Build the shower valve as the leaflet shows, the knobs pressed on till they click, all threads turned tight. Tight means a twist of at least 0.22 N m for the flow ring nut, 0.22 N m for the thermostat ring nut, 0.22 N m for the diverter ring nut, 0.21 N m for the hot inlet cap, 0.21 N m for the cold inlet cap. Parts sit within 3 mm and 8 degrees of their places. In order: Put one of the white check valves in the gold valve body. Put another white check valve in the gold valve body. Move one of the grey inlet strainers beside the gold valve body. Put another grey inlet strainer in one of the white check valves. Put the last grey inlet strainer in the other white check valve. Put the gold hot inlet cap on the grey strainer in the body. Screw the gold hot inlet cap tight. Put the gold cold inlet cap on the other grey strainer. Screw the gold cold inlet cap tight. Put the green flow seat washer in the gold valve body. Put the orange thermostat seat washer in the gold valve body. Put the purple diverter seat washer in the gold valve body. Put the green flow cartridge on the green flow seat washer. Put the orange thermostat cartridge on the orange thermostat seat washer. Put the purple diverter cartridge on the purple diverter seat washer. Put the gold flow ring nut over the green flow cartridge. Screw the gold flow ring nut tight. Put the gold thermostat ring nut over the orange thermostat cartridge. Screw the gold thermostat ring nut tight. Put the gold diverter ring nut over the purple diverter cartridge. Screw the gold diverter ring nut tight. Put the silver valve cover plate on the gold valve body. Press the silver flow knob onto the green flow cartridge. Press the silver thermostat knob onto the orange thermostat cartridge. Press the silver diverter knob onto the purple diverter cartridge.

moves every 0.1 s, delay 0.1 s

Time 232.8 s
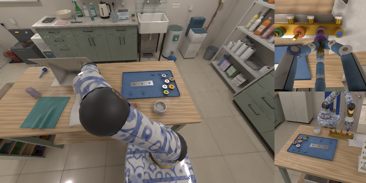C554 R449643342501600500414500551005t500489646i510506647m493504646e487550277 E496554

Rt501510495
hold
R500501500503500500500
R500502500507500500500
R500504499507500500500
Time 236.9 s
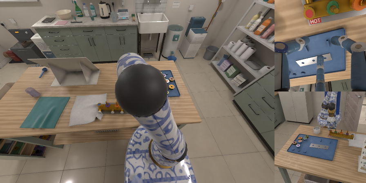C554 R502644358500600505427496568051t500466647i529517647m471517647e506540286 E496554

R557502517499505500500e507503522
R556504518499505500500
R556505517499506499500
R556506517499506499500
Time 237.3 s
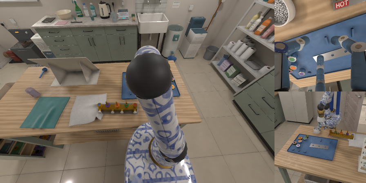C554 R524645364499600503431497573051t500466647i529517647m471517647e509541294 E496554

R556508517499505499500e507512535
R555512517499505499500e509515537
R552518516500505499500e513518539
R548524515500505500500e515521539
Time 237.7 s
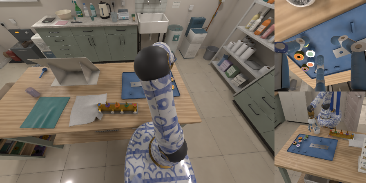C554 R552650372500600501438500579051t500466647i529517647m471517647e515549314 E496554

R535528511500505500500
R521529506500504499500
R510523503
R503516501501501500500
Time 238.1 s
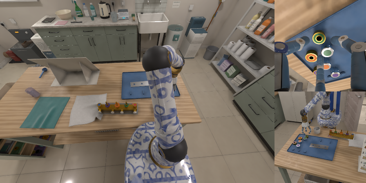C554 R566662376500600499444501583051t500466647i529517647m471517647e520557326 E496554

R500508500500501500500
hold
hold
R500500500
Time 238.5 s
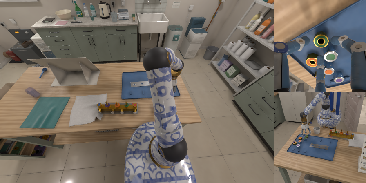C554 R566665376500600499444501583051t500466647i529517647m471517647e520558327 E496554

R500501500t500502500i498499500m501499500
R500504501500502500500t500506498i493496498m508495497
R500508501500504500500t500502500i498499500m501499500
R500512501500503500500t500506499i493496498m508495498
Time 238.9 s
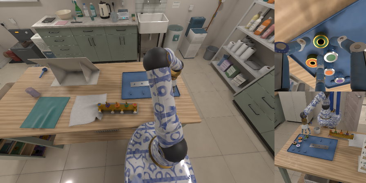C554 R566667377500600499447501585042t500470646i525515646m476514646e520559328 E496554

R500513500500502500500t500499501i502501501m497501501
R500510500
R500507500501501500500t500497501
R500504500
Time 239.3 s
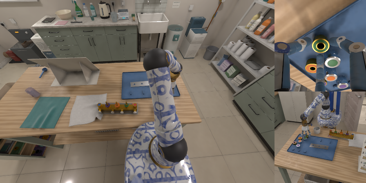C554 R566672377500600500449500586045t500470647i526515646m474515646e520561330 E496554

R500503499m499501500
hold
hold
hold
R500500500500499500500t500505500i496498500m504498500
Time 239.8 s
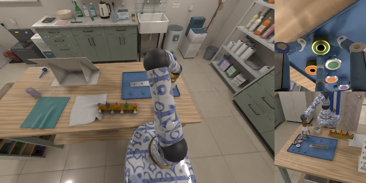C554 R566673377500600500449500586046t500469647i527515647m473516647e521561330 E496554

R500500500500498500500
R500499500500498500500i496498500m504498500
Rt500508497i490494496m510494496
R500500500500498500500t500511496i486492494m513492495
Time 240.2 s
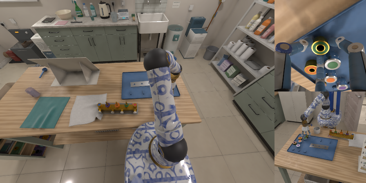C554 R566673377500600500447500585038t500474647i524514647m477514646e521561330 E496554

Rt500507497i491495496m507496497
R500500500500498500500t500506498
R500499500500497500500t500505498i494496497m505498498
R500494500500495500500t500504499i495496498e497499498
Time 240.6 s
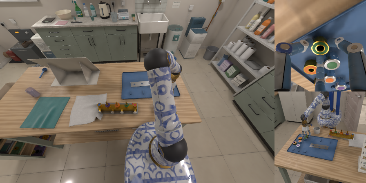C554 R566673377500600500444500583034t500475646i522513646m478512646e521561330 E496554

R499486500500492500500e497494494
R496476498500486500500
R492467496500480500500i495497498
R479462491500472500500
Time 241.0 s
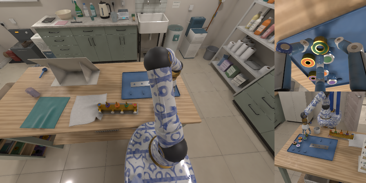C554 R564663376500600500427500569034t500475646i522513646m478512646e521555324 E496554

R466461486500466500500
R457467481499464500500t500505498i494497498
R450477479499464500500e496478458
R446485478499464500500i495497498e497483461
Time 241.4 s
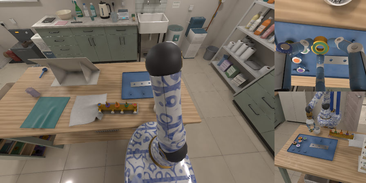C554 R546649368500600501402500522034t500475646i522513646m478513646e520542305 E496554

R445490476499464500500
R445493476499464500500i494496498
R445495476500463500500
R445496476500463500500t500505498i493496498m506496498
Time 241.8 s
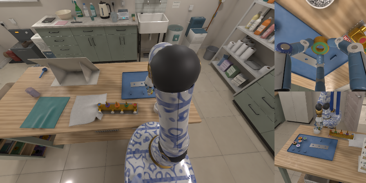C554 R525646359501600501404501473034t500475646i522513646m478513646e521538293 E496554

R445497476499464501500
R445499476499464501500
R447499477499465501500t500504498i495496497m505497498
R455499480499471501500t500503499i496497498m504498499
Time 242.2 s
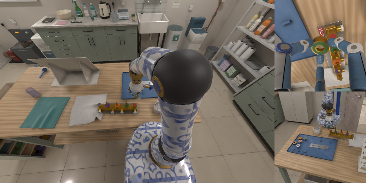C554 R497645348501600501438501421034t500475646i522513646m478512646e521535285 E496554

R464500484499477501500
R475500489500484501500t500506498i494496497m507497497e491501497
R484499493500490501500t500507498i492495497m508496497e493501497
R492499497500495500500t500506498i493496498
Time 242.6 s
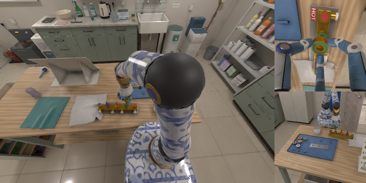C554 R486645343500600501460501408034t500475646i522513646m478512646e519536284 E496554

R499500500m507496497
R501500500499500501500t500505498i494496498m506497498
Rt500504498i495497498m505498498
Rt500503499i496498499m503498499
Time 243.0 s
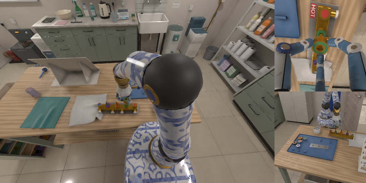C554 R485645342500600500463500407034t500476646i522513646m478513646e518536284 E496554

R500500500t500502499i497498499m502499499
R499504499502500501500t500503499i496497498m504497498
R499508498503500502500i495497498
R499513498503500502500t500504499i494497498m506497498
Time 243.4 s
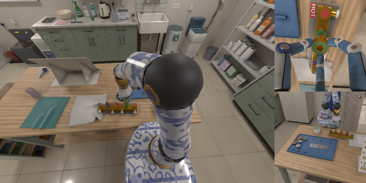C554 R484646342499600502463501407035t500475646i522513646m478513646e518536284 E496554

R499517499t500506498i493496497m507496497
R499518500
R500518500m507497498
R501514500t500505498i494497498m506497498
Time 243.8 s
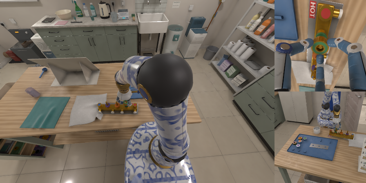C554 R484655342498600504463502407034t500475646i522513646m478512645e514538287 E496554

R501509500
R500507500t500504499i495497498m505497498
R500507500
R500506500
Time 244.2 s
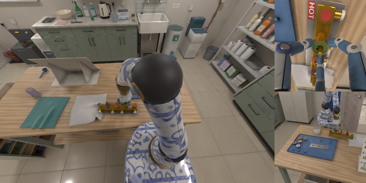C554 R484659342497600504463502407034t500475646i522513646m478512646e511539288 E496554

R500505500t500503499i496497499m504498499
R500505499i496498499
R500505499
Rt500504498i495498498m506498498
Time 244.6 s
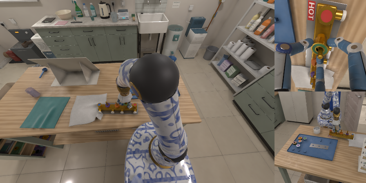C554 R484660342497600504463503407035t500475646i522512646m477512646e511539289 E496554

R500502500t500505498i494498498m507497498
Rt500506498i492497498m509496497
Rt500509497i488494496m513494495
R500501500500502500500t500512496i485493494m516492493
R500501500500513500500t500511496i486493494
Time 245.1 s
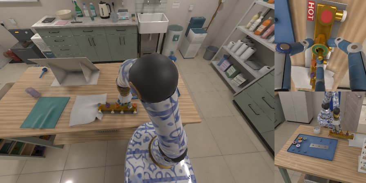C554 R484661342497600504463503407035t500475646i522512646m477513646e511539289 E496554

R500501499500527500500t500509497i487494495m514493495
R500501499500541500500t500508497i489495495m512494495e489503492
R499502499500551500500t500507497i490496496m511495496
R499502499500556500500t500506498i491497497
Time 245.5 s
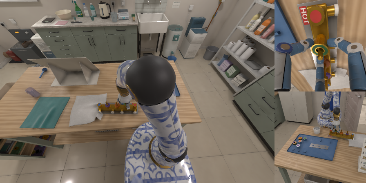C554 R484660342499600505424502436034t500476646i522512646m477513646e507540286 E496554

R499501499500557500500t500507497i490497497
R499501499500556499500t500510496i487495495m514493494e479507490
R498501499500556499500i486495495
R498500500500556500500e479510490
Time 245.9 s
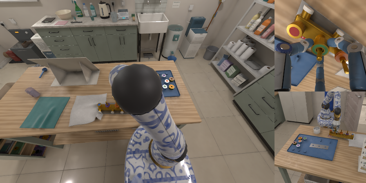C554 R484661341504600504401503516034t500476646i522513646m477513646e499543282 E496554

R499500500500556501500m515493494
R499500500500556500500
R499500500500555500500i489495496m514494495e478513492
R499500500500555500500
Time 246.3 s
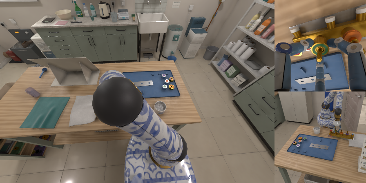C554 R484661341505600500440503580034t500476646i521513646m477512646e492546280 E496554

R499500500500556500500t500508497i490495496m513495495
R499500501500556500500i491495496m513495495e481515494
R499500501500555500500t500506498i492496497m512496496
R499501501500555501500i493496497m511496496e483516494
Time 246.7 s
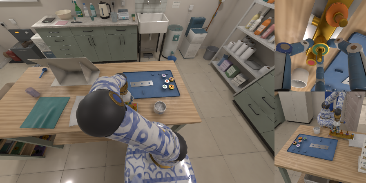C554 R484661342504600497522503598034t500476646i521513646m477513646e483553276 E496554

R499501501500555501500t500505498
R500500501500555500500i494497497m510496496
R500500501500556500500t499503499m509495497e485516494
R500501501500556500500m509494496
